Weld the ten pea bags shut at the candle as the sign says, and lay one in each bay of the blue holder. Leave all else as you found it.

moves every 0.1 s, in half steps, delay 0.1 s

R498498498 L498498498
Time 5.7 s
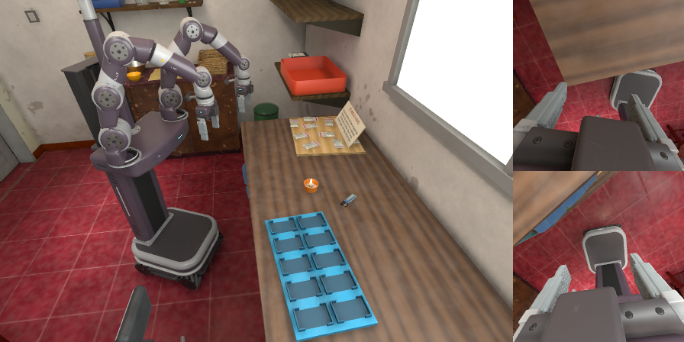C538 R450650505500600500470500405094e391560486 L480667598500600500468500405094e429566580

R498494498 L498494498
R498484498e500486500 L498484498e500486500
R496470498e500470500 L498468498e500470500
R496458498e500458500 L498456498e500458500
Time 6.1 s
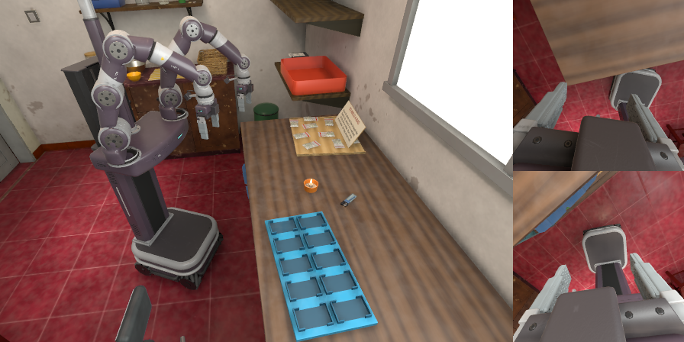C538 R450647505500600500470500405094e391559486 L480665598500600500468500405094e429565580

R496448498e498454498 L498446498e496454498
R498444498e498452498 L498444498e496452498
R498448498e498452500 L498446498e498452498
R498454498e500456500 L498452500e500454500
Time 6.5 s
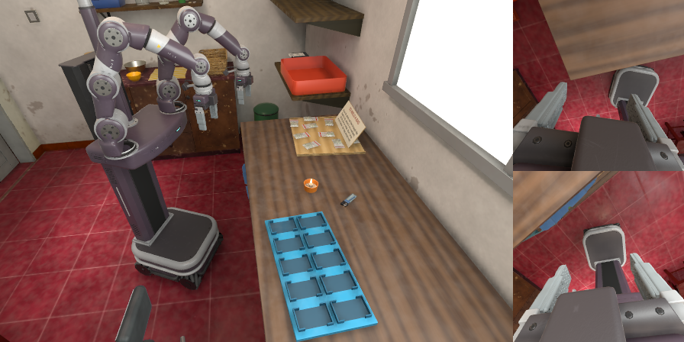C538 R449637505500600500470500405094e391549486 L480654598500600500469500405094e428555580

R498458500e500458500 L498456500e500456500
R498456500e500458500 L496458498e500458500
R498456498e500458500 L496456498e500458500
R498454498e500456500 L498454498e500456500
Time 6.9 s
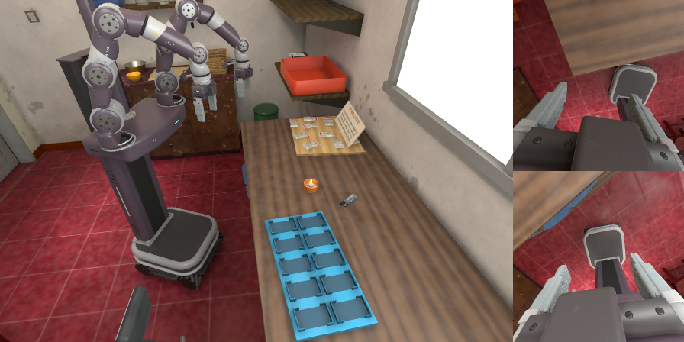C538 R449628505500600500470500405094e391540486 L480645598500600500469500405094e428546580

R498456498e500458500 L498454498e500456500
R498456498e500456500 L498454498e500456500
R498460498e500458500 L498460498e502458502
R496472498e504464502 L498472498e506464501
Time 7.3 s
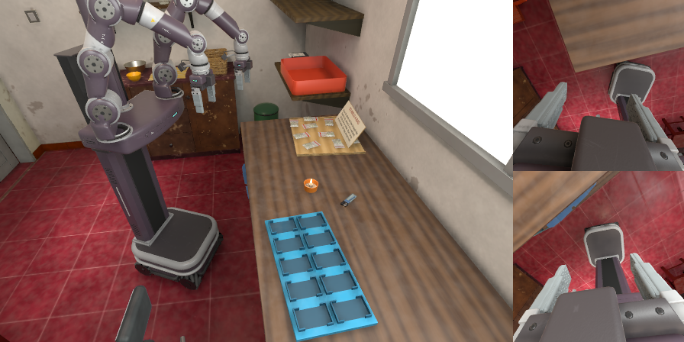C538 R450619505500600500470500405094e391531486 L480636598500600500469500405094e428537580

R498486498e502478502 L498486498e504480502
hold
R498498498
hold
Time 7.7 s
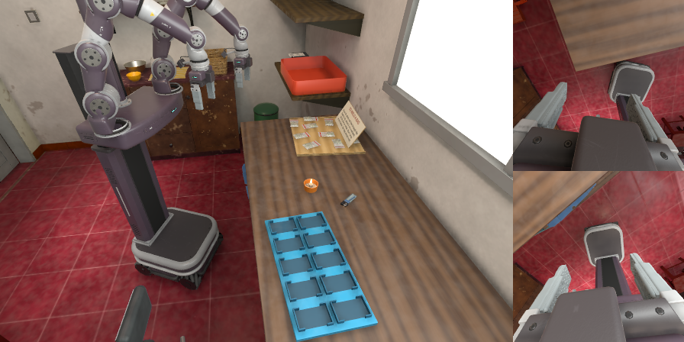C538 R450616505500600500470500405094e392526486 L480634598500600500468500405094e429532580

hold
hold
B502501495
B507502485
B513504473
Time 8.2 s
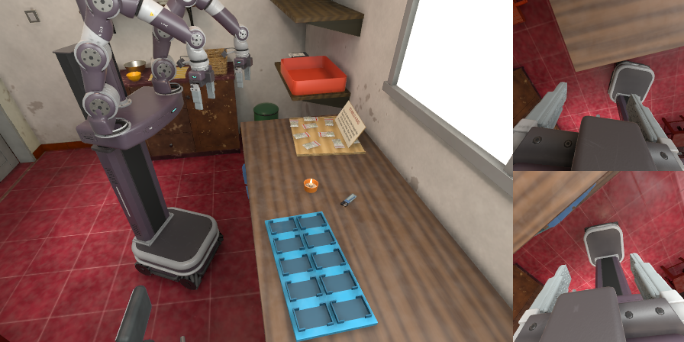C538 R449616504500600500469500405094e392526486 L481633597500600500468500405094e430532580

B519505462
B525506451
B529507442
B533508434
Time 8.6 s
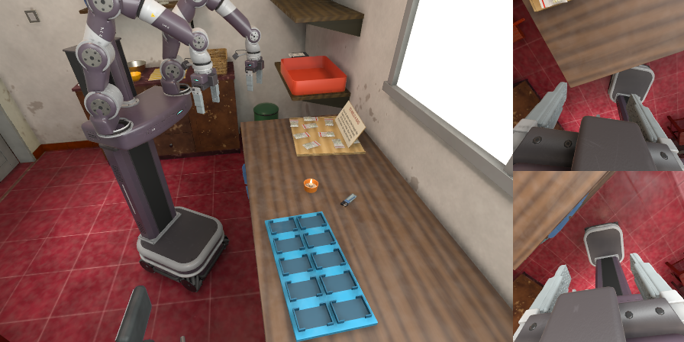C538 R455616494500600500458500409094e395526483 L498634582500600500456500410094e442532572

B535508428
B538509422
B540509419
B540509419
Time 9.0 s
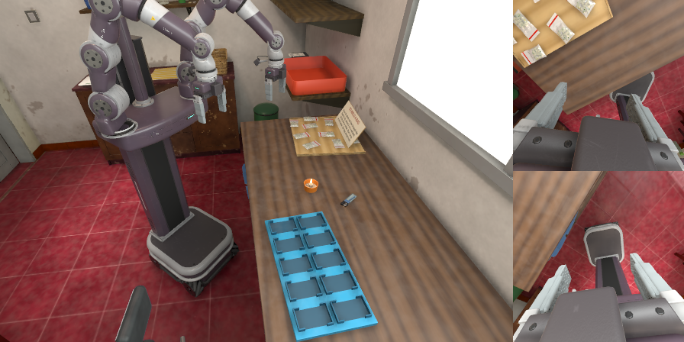C538 R461616473500600500439500421094e400526476 L522633550500600500438500421094e465532554

B539509421
B539509421
B537509425
B533508433
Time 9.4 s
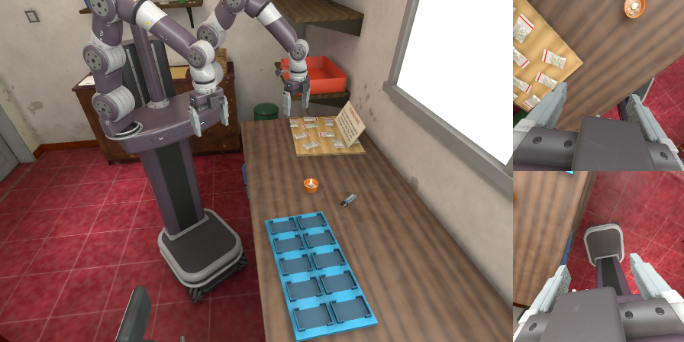C538 R463616450500600500423500437094e404526467 L539634511500600500422500438094e485532527

B530507439
B525506450
B519505460
B514504471
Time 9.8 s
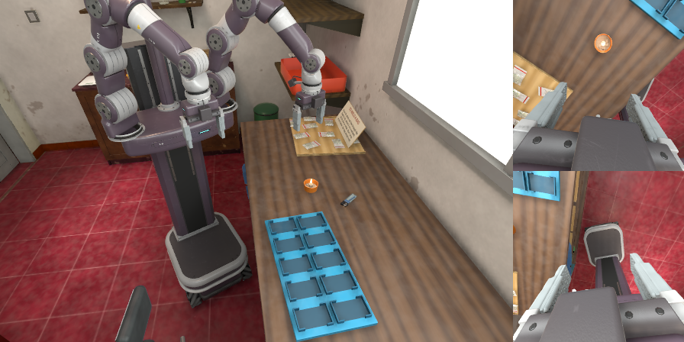C538 R461616433500600500413500450094e405526460 L546634481500600501413500452094e496532505

B509502482
hold
hold
L496496502
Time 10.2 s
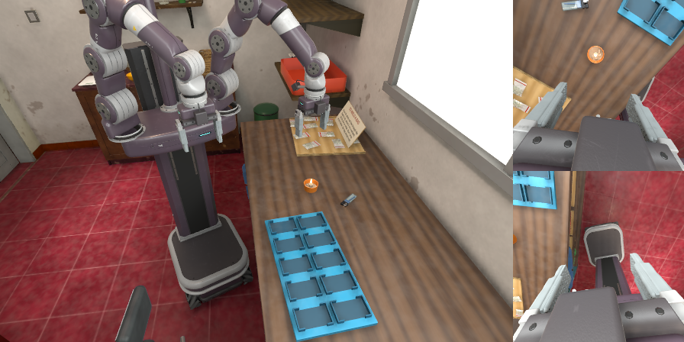C538 R459616429500600500411500454094e405526458 L547634472500600500410500456094e498532497

hold
hold
hold
hold
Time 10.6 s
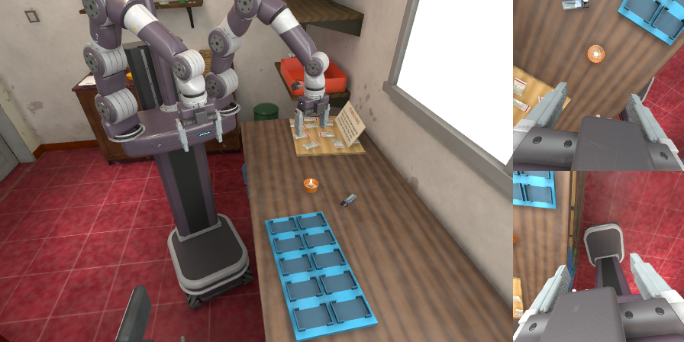C538 R459616429500600500411500454094e405526458 L547633473500600500410500455094e498532497

hold
R492498503 L505498524500494500500
R490500503 L514498547500486500500
R486500504 L522498572500480500500
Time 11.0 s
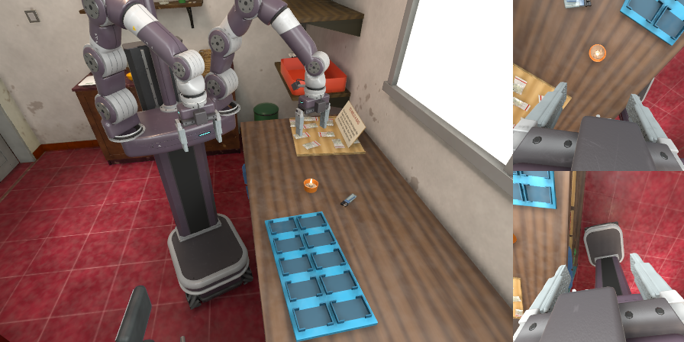C538 R459616429500600500411500454094e405526458 L548634476500600500412500453094e499532497

R482500504 L528498587500474500500
R476502505 L532500601500470498500
R474504505 L535504607502468498500
R471504507 L537510610502468500500
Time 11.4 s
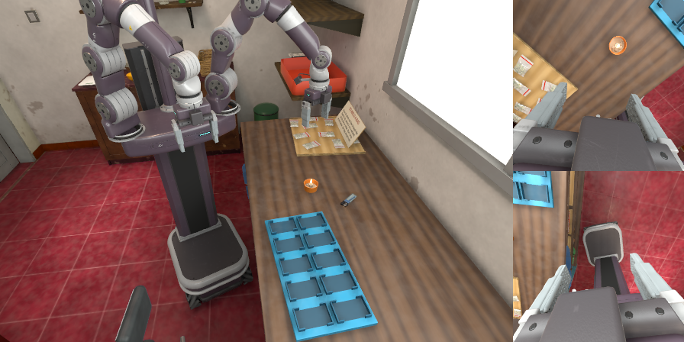C538 R456617430501600500411500454094e403525458 L555634494500600499422499437094e501532505

R469504508 L537514610502468500500
R466504506 L537518610502468500500
R462504506 L537520610502466498500
R462504506 L537526608502468498500
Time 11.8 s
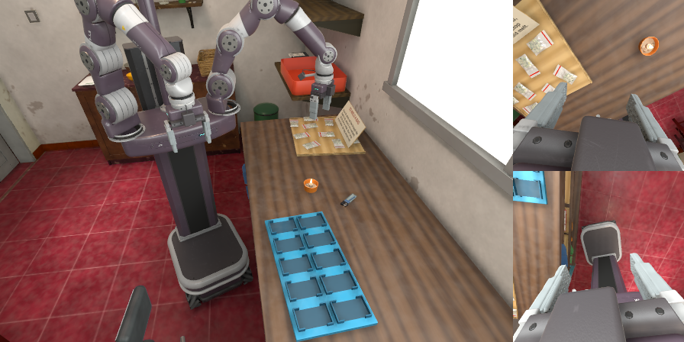C538 R450618431501600500411500454094e399524460 L563638517499600499439499421094e508536514

R461504507 L537532606502468498500
R461504507 L536538604502468500500
R461504509 L534542605502470500500
R461506509 L534548601504470498500
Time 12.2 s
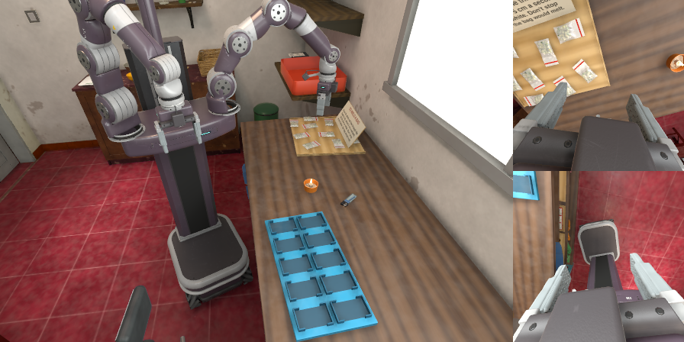C538 R442619433501600500411501454094e394523463 L571645538499600499459498409094e517543525

R461506507 L534554599504470498500
R462504504 L533562593502472498500
R464504506 L531568589502474498500
R466506506 L530576581502474498500
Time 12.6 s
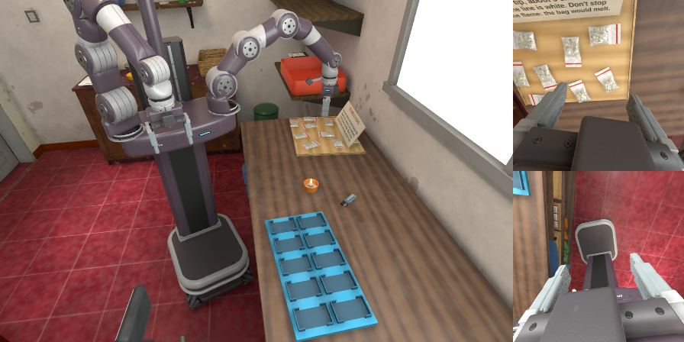C538 R434621434501600500411501454094e389522465 L578657558499600499478499402094e525556537

R468504506 L527582573502476500500
R470504503 L524594566502478500500
R474504503 L519598556502482498500
R478504503 L515592539502486498500
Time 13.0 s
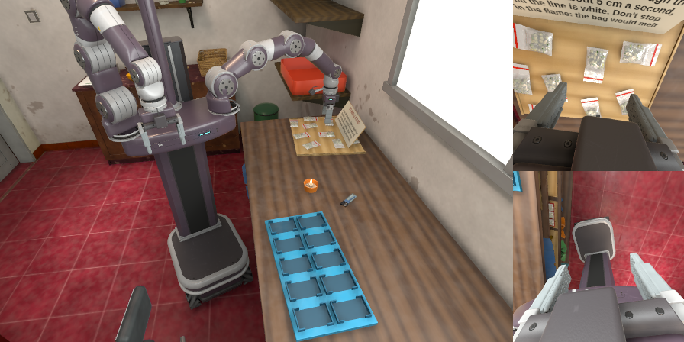C538 R428622436501600500411501454094e384522468 L583675573499600499495499400094e532576547

R482502502 L509582523502490498500
R484502500 L505564509504494498500
R488500499 L500546504502496498500
L500524500502498498500
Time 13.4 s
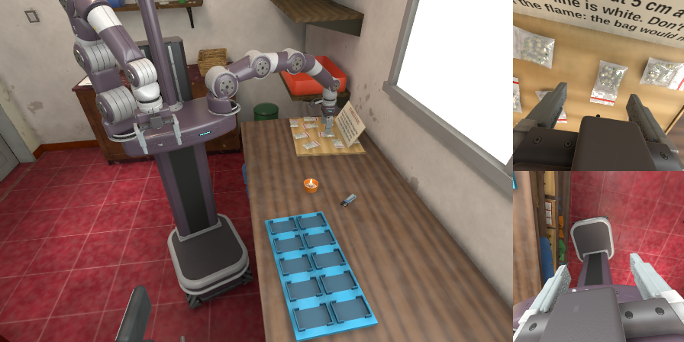C538 R425622436500600500411500454094e382522469 L585691578499600500502500400094e534594551

hold
R498500498
hold
hold
hold
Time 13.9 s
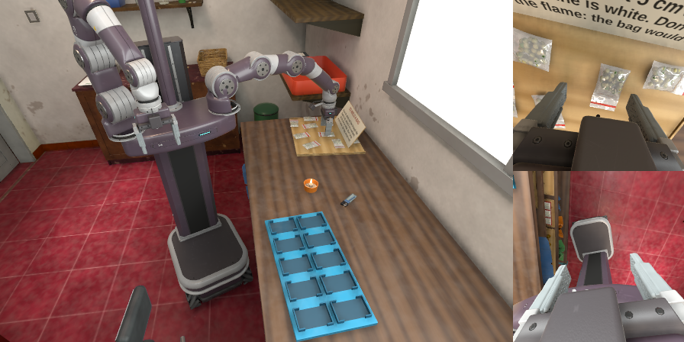C538 R425622436500600500411500454094e382522470 L585693578500600500502500400094e535597551

L498496498
R496500496
hold
R498498498
L498498498
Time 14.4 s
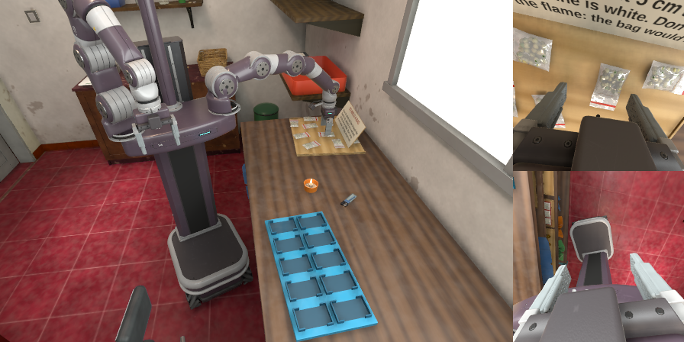C538 R424622436500600500411500454094e382522470 L585693578500600500502500400094e534596551

hold
L497504494
L497514488500502500500
L499522488
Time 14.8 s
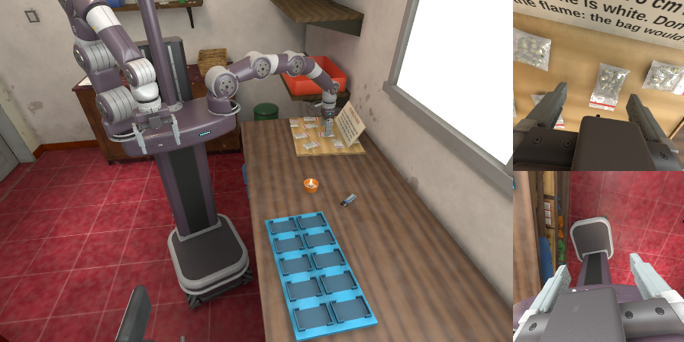C538 R424622436500600500411500454094e382522470 L585694578500600500502500400094e535596551

L499522494
L500516498
L498510498
L498506498
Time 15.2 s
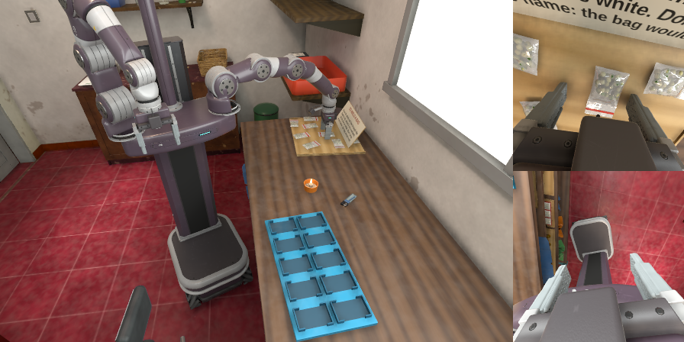C538 R424622436500600500411500454094e382522470 L585698577500600500501500400094e535600550

L498506498
L498506498
L498510498
L495512495
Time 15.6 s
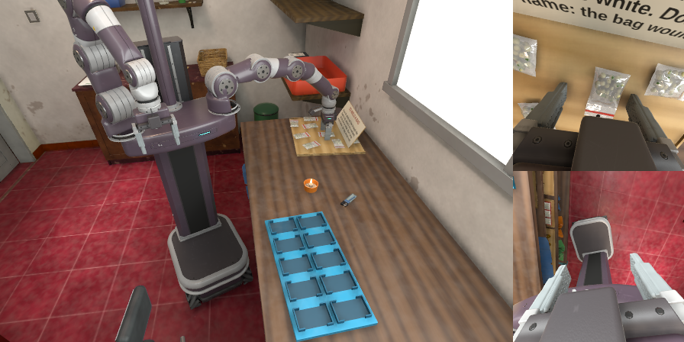C538 R424622436500600500411500454094e382522470 L585699576500600500501500400094e535601550

L489512489
L476514481
R500500498 L461514472
L447514460
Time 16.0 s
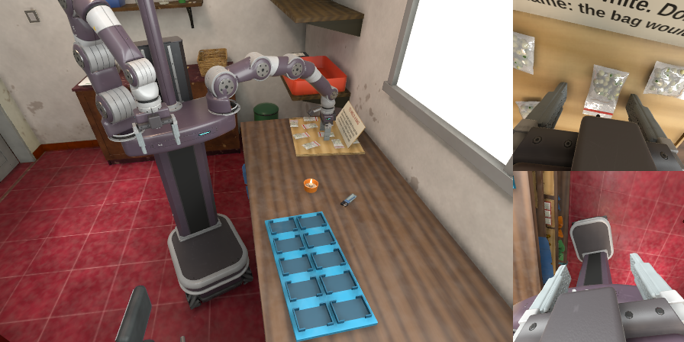C538 R424622436500600500411500454094e382522470 L583699575500600500501500400094e535599550

L438514453
L431516448
L427516448
L425516446
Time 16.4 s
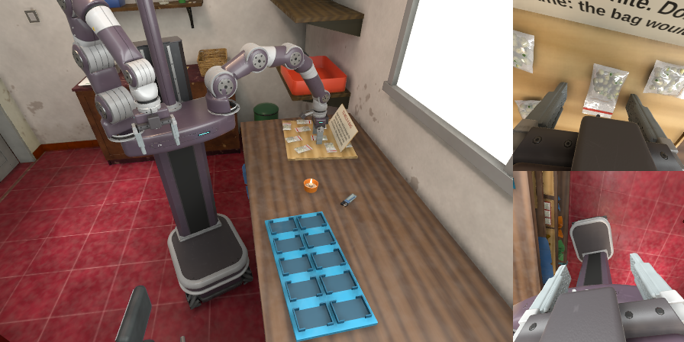C538 R424622436500600500411500454094e382522470 L571699566501600500501500400094e533588547

L427518446
L429518446
L427518446
L429520448
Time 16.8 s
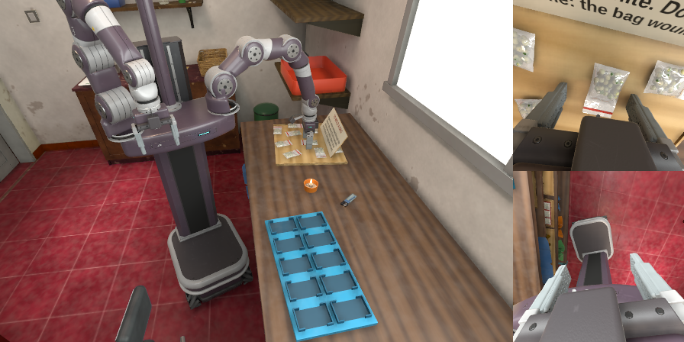C538 R424622436500600500411500454094e382522470 L557699555501600500501500400094e531579544

L425520444
L429520446
L429522448
L429522448
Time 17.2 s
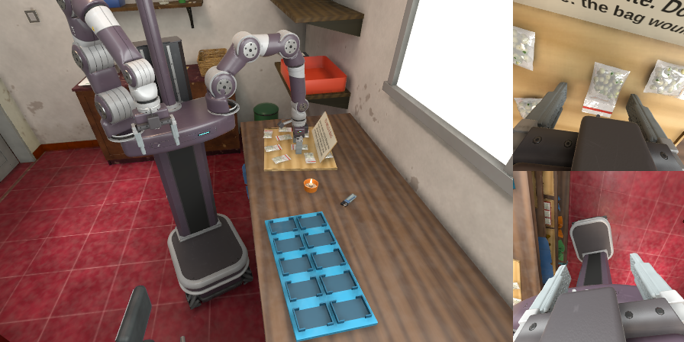C538 R424622436500600500411500454094e382522470 L543699545500600500501500400094e528574539

Re500502500 L429522448e508508481
L434522451e512512481
Re502500500 L445524458e512518484
L458524469
